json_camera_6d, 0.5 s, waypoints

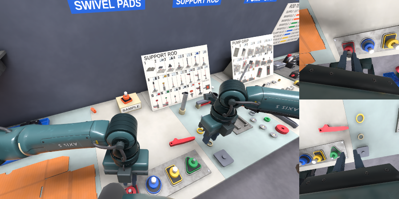R 220 143 497, 0 76 65, 91 -27 31, 26. L -59 243 406, -1 84 54, 100 1 -1, 15. Base. Camera 540, 0 -76 -65
{"right": {"position": [0.220, 0.143, 0.497], "rotation": [-0.408, -0.590, 0.697, 0.913, -0.265, 0.310], "gripper": 0.026}, "left": {"position": [-0.059, 0.243, 0.406], "rotation": [0.019, -0.544, 0.839, 1.000, 0.015, -0.013], "gripper": 0.015}, "base": [0.000, 0.000, 0.000]}

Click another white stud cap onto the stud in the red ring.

{"right": {"position": [0.220, 0.143, 0.497], "rotation": [-0.408, -0.590, 0.697, 0.913, -0.266, 0.310], "gripper": 0.026}, "left": {"position": [-0.060, 0.274, 0.409], "rotation": [0.029, -0.543, 0.840, 1.000, 0.021, -0.021], "gripper": 0.007}, "base": [0.000, 0.000, 0.000]}
